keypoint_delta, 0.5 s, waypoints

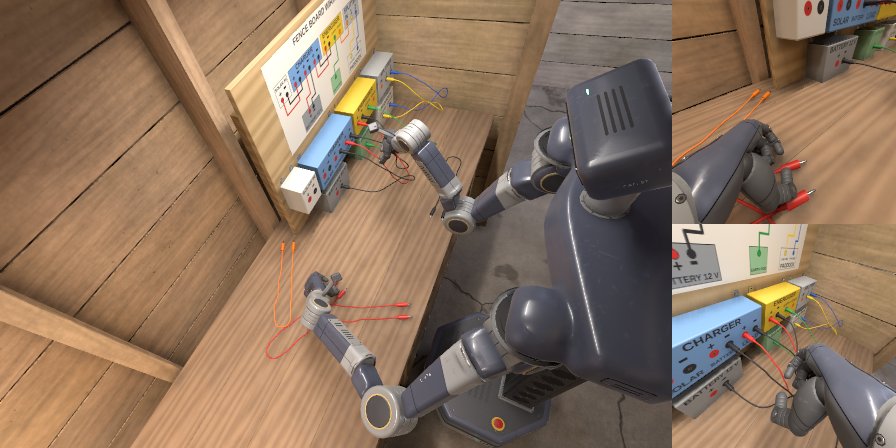R 17 809 833, -43 90 7, 16 0 99, 11, tips 17 29 107, 17 65 108, 6 43 74, -10 40 66, -21 39 59. L -184 1031 494, 38 86 35, 68 0 -73, 11, tips 17 -29 107, 17 -65 108, 6 -43 74, -10 -41 66, -22 -39 59. Base. Camera 1047, -13 81 58, 99 16 0

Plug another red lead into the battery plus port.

R501500499499499496500499505t500500500i500499500m500500500r500500500l500500499 L496517505497500504503500497t500501501i500499500m500500499r500500500l500500499 B500500500
